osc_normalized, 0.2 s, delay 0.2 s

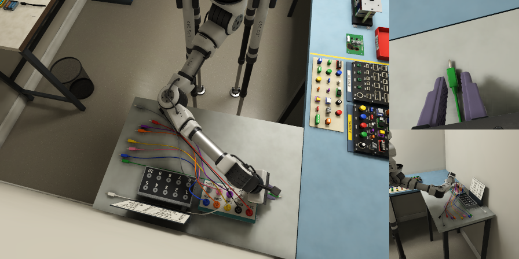R 824 195 39, 11 64 -76, 98 -17 -1, 19. Base. Camera 967 -36 952, -39 -7 -92, -6 100 -5

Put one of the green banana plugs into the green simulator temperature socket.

[-0.005, 0.028, -0.064, 0.000, 0.000, 0.000, 0.66, 0.000, 0.000, 0.000]
